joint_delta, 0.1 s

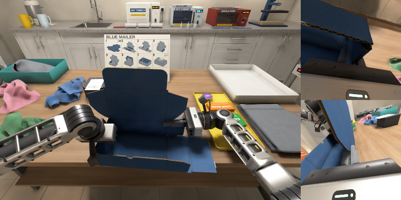R joints 35 19 -25 61 113 -78 91, 517 -60 877, 2 99 -10, 100 -2 0, 3. L joints 46 42 -59 114 40 -87 -121, 463 161 836, 42 -3 -91, 1 100 -3, 21. Torso joints 383. Base. Camera 123 0 1272, 81 0 -59, 0 -100 0

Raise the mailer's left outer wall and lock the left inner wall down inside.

R510495494487501486500497 L484484476459468520506488 T498 B500500500
